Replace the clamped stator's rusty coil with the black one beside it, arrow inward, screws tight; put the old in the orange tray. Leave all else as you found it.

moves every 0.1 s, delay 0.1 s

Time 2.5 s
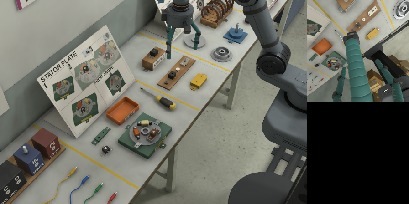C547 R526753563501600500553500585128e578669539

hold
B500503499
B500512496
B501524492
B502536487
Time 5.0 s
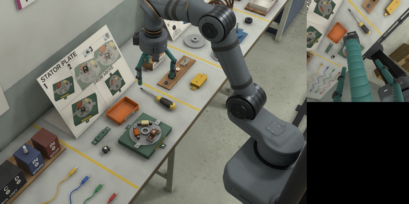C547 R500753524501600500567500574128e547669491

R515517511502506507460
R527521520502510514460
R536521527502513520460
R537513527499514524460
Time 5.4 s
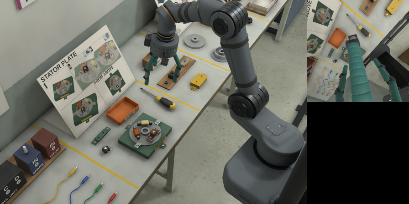C547 R510762532482598503575511565106e562664492

R530503523495514526460
R517498515493515526460
R507498507492516525500
R501498502491518523500
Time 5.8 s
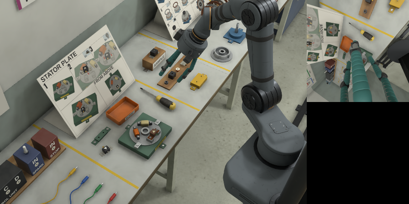C547 R518762538448585502577546544070e581663497

R499499501491519522500
R498504500492520521500
R498507502494521519500
R499507505497516513500e501507515
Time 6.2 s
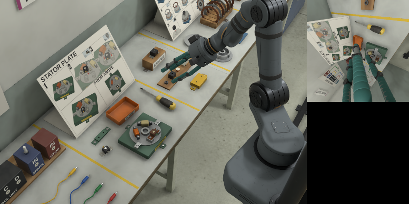C547 R517764538427567512568572515057e585664502

R500508504499509507500e507509513
R501508500499505504500e508509509
R501507498499505504500e502508506
R499507498500505503500e496507505
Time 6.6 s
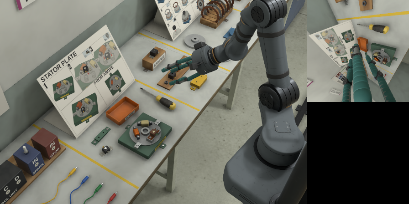C547 R518767539423561520563577507057e587667506

R498508499500504503500e496508506
R499508501500504503500e496510506
R501507501499505504500e496510505
R500507500499505504500e495509504
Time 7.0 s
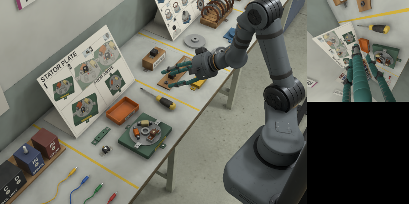C547 R517770539422557526559580502057e585671509

R499509500500505504500e494513504
R498518500500511507500e481527504
R500527501501517511500
R500534502503520513500
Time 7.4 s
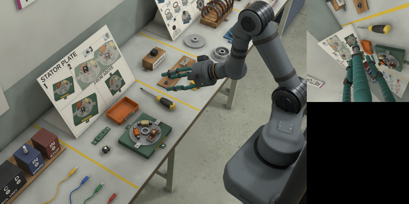C547 R517777539421548538550586493057e576683511

R500538503504520516500
R501540502504518518500
R502540501503515518500
R501536500502510516500
